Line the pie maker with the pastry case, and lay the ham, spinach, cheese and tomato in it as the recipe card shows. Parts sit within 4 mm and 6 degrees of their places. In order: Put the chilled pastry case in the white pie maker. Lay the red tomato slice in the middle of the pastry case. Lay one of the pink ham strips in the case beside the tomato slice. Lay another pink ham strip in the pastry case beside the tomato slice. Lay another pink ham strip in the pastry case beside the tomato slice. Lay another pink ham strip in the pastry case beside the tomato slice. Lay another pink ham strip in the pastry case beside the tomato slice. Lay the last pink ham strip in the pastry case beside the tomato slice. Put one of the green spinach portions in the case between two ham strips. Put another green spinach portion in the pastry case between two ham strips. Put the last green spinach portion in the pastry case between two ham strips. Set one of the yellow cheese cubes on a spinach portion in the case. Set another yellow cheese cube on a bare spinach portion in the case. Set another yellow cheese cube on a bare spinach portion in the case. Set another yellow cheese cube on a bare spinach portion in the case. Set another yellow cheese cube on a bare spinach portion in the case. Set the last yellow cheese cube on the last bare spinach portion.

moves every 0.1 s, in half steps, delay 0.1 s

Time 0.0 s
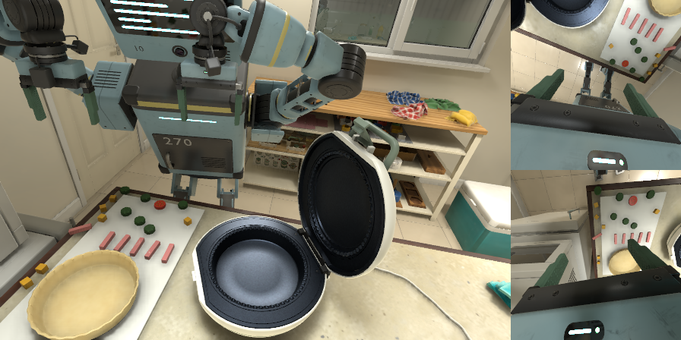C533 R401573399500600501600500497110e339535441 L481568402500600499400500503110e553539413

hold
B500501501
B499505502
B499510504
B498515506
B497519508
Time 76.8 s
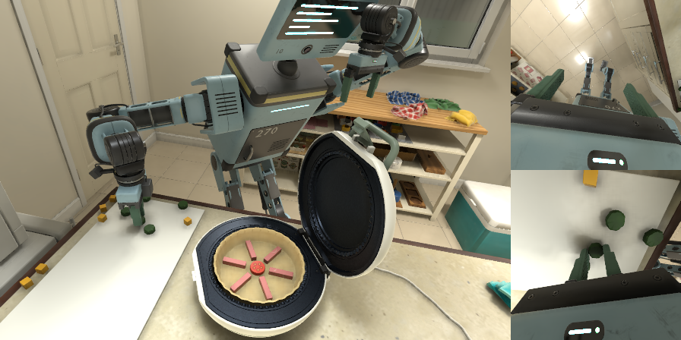C533 R433639391500600500486500599026e393599455 L585568463500600499415500447110e639538512

R534430486501492501500
R561428472501484501500
R582440460504476501500
R591456455507470501500
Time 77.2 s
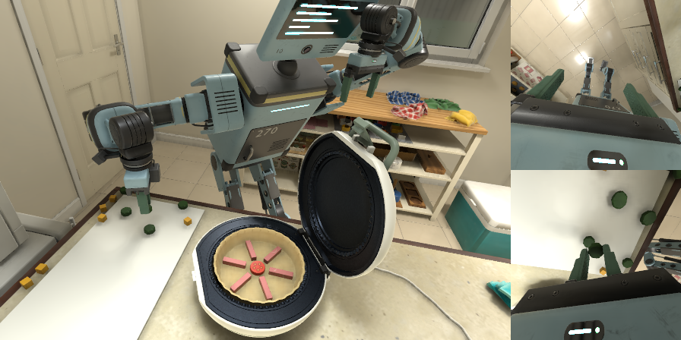C533 R442624387499600501477499597026e395596445 L585568463500600499415500447110e639538512

R599472454506466503500
R601480454506466503500
R601486454504466501500
R601492454504466501500e576462420
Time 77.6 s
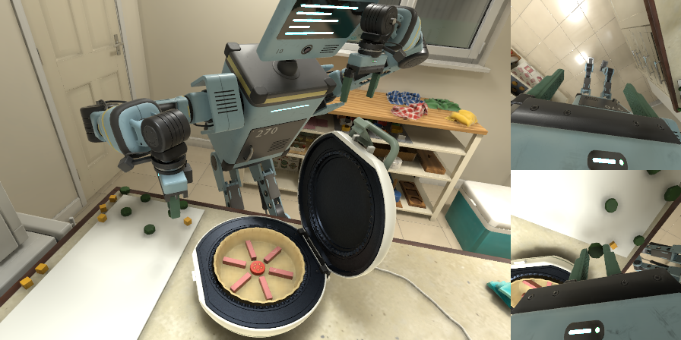C533 R464618377497600506454493589026e407584424 L585568463500600499415500447110e639538512

R601496451506468503500
R601498451506468503500
R597498452503470503500
R593500457500474503500e590466454
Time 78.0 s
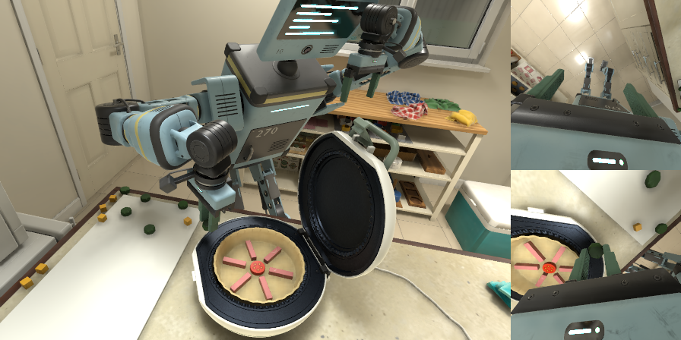C533 R485617366493599509434489574026e426576408 L585568462500600499415500447110e639538512

R575500464499484501500
R553498474500492500500
R527500487
hold
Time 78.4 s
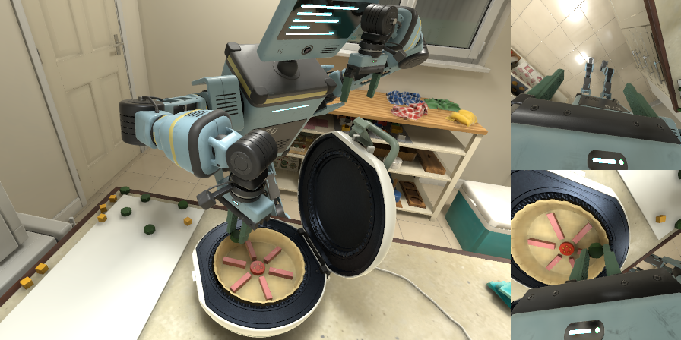C533 R500617360490599509426487567026e442571400 L585568463500600499415500447110e639539512

hold
hold
R504520496
R508540494
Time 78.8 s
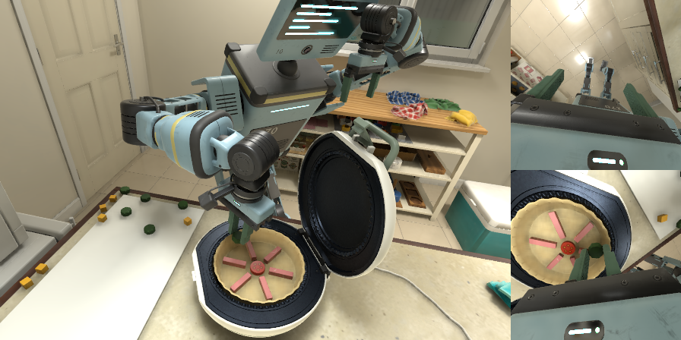C533 R501618359491599508427488567026e444571399 L585568463500600499415500447110e639539512

R504546499500502500500
R499538501
R496530501
R499522501
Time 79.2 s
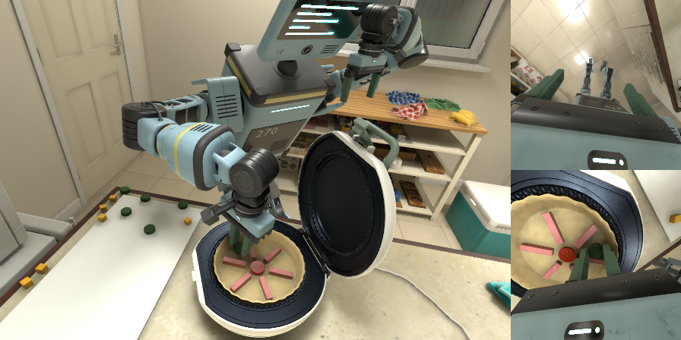C533 R501627359491599508427488567026e443573399 L585568463500600499415500447110e639539512

R499514501
R499510501
hold
hold
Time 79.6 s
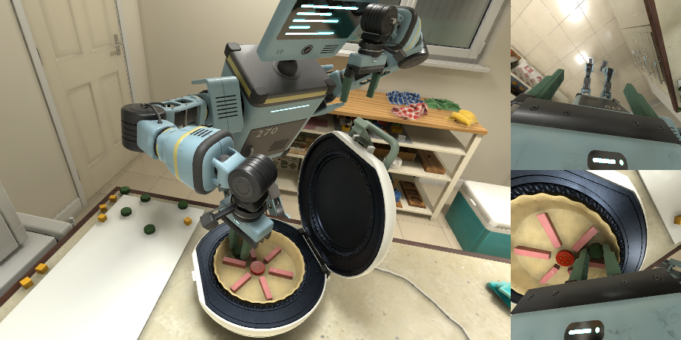C533 R501629359491599508427488567027e443574399 L585568463500600499415500447110e639539512

hold
R500502500500500500504
hold
R500486500e501502499
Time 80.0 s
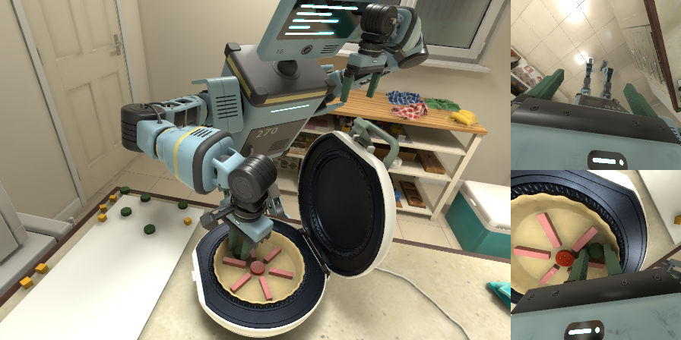C533 R501629359491599508427488567031e443574399 L585568463500600499415500447110e639539512

R499458501e503492500
R489436509e490482507
R473430521e475480514
R451444539e445492527
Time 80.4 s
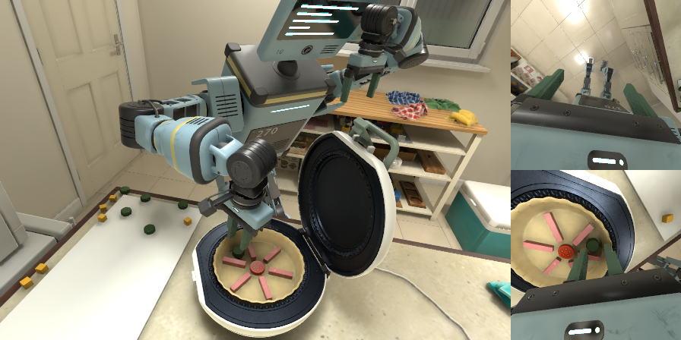C533 R499619361491599508427488567031e442572400 L585568462500600499415500447110e639539512

R430474554499498499500
R416494563497498497511
R412502567
R414502567499500499500
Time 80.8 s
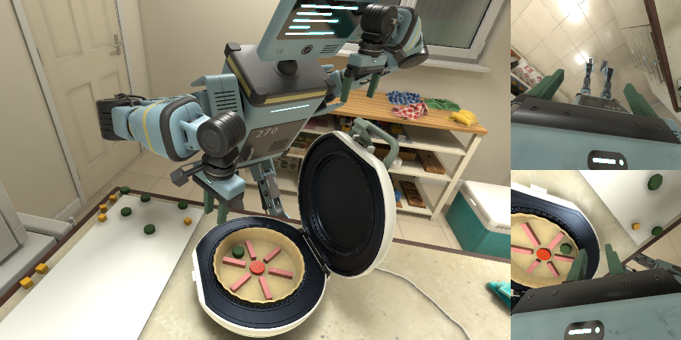C533 R484614372493600506426490567040e427573408 L585568462500600499415500447110e639539512

R414500567499500496500
R414500567499500496500
R412500567499500499500
R421502560499498499500
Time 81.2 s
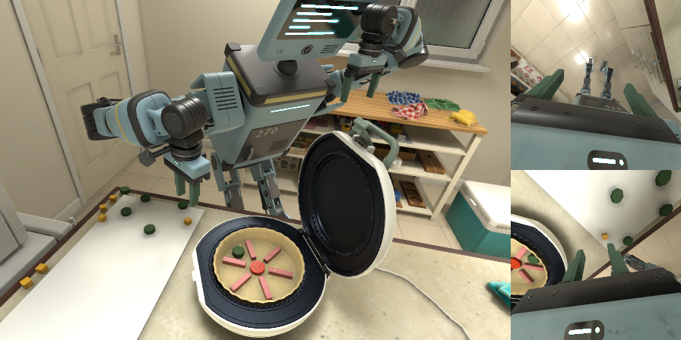C533 R465614387495600504426494567042e409582422 L585568463500600499415500447110e639539512

R438502549499498499500e458532565 Le500500500
R448500542499500499500e465512561
R445500542e465504567 Le500496503
R434500550499500499500e463508587 Le499500501
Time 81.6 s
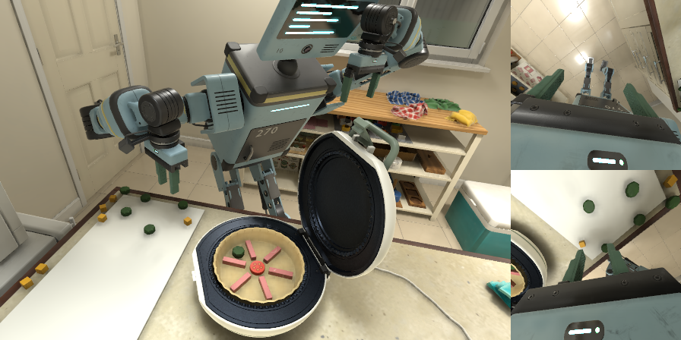C533 R452614397497600502426496567042e399590437 L585568462500600499415500447110e639538512

R421504560499498499500e462510608 Le500504500
R417508565497498497500e466514623
R421524560497500497500e479526616
R444554543e488530601
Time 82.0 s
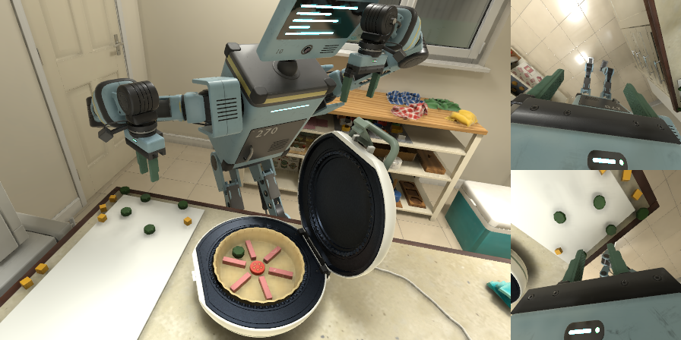C533 R435616410498600500425499566042e391592459 L585568463500600499415500447110e639538512

R468578524500500497500
R485574510
R494556503
R499530501
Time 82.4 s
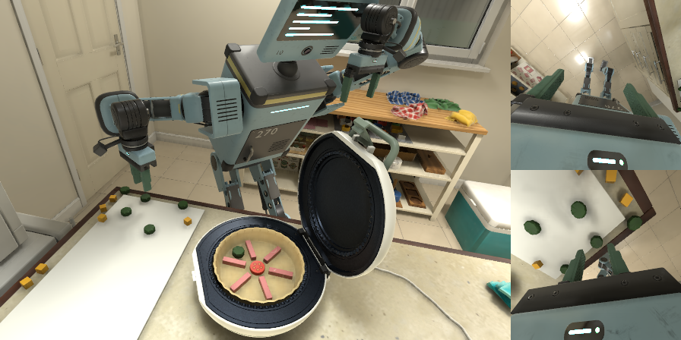C533 R429630415500600500425500566042e390598477 L585568463500600499415500447110e639539512

hold
hold
R500500500
R500504500
R501516501
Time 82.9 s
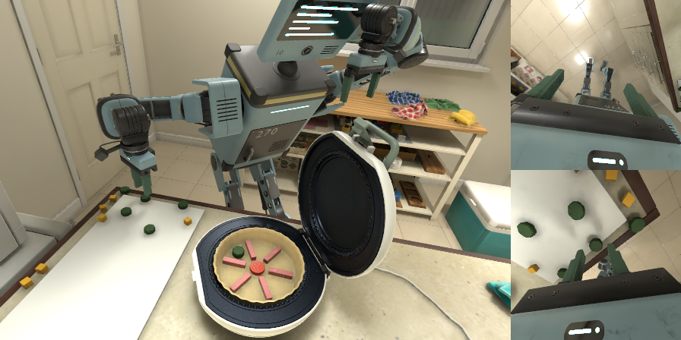C533 R429633415500600500425500566042e390599478 L585568463500600499415500447110e639539512

R503528503
R501530501
R500524500
R500514500
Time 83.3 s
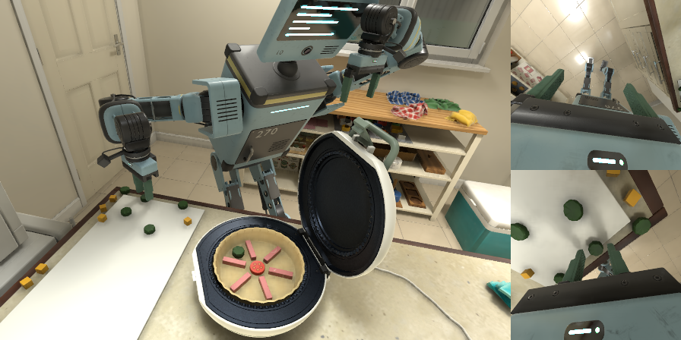C533 R429638416500600500425500566042e390599479 L585568463500600499415500447110e639539512

R500506500
hold
hold
R500500500499500501484
hold
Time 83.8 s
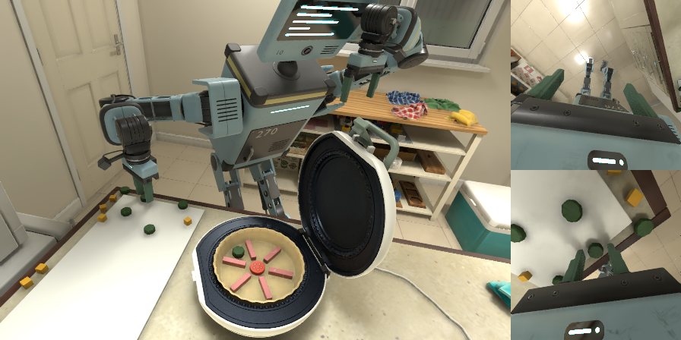C533 R429639416500600500425500566042e390600480 L585568463500600499415500447110e639539512

R500500500500500500500
hold
hold
hold
